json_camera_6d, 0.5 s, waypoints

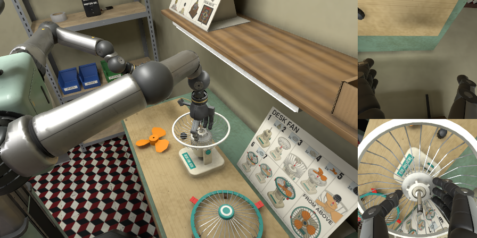R 88 48 1000, 8 78 62, 48 -58 66, 64, tips 0 -41 145, 23 41 146, 0 41 147, -23 40 146. L -102 -188 1235, 72 22 65, -41 -63 66, 126, tips 0 92 134, 23 -91 135, 0 -90 136, -23 -90 136. Base. Camera 850, -10 -79 -61
{"right": {"position": [0.088, 0.048, 1.000], "rotation": [-0.876, -0.239, 0.420, 0.476, -0.577, 0.664], "gripper": 0.064, "thumb": [0.000, -0.041, 0.145], "index": [0.023, 0.041, 0.146], "middle": [0.000, 0.041, 0.147], "ring": [-0.023, 0.040, 0.146]}, "left": {"position": [-0.102, -0.188, 1.235], "rotation": [-0.554, 0.748, 0.366, -0.410, -0.627, 0.662], "gripper": 0.126, "thumb": [0.000, 0.092, 0.134], "index": [0.023, -0.091, 0.135], "middle": [0.000, -0.090, 0.136], "ring": [-0.023, -0.090, 0.136]}, "base": [0.000, 0.000, 0.000]}

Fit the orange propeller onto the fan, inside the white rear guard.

{"right": {"position": [0.092, 0.048, 1.001], "rotation": [-0.847, 0.381, -0.371, -0.526, -0.493, 0.693], "gripper": 0.064, "thumb": [0.000, -0.041, 0.145], "index": [0.023, 0.040, 0.146], "middle": [0.000, 0.041, 0.146], "ring": [-0.023, 0.041, 0.146]}, "left": {"position": [-0.102, -0.188, 1.235], "rotation": [-0.554, 0.748, 0.366, -0.410, -0.627, 0.662], "gripper": 0.126, "thumb": [0.000, 0.092, 0.134], "index": [0.023, -0.091, 0.135], "middle": [0.000, -0.090, 0.136], "ring": [-0.023, -0.091, 0.135]}, "base": [0.000, 0.000, 0.000]}
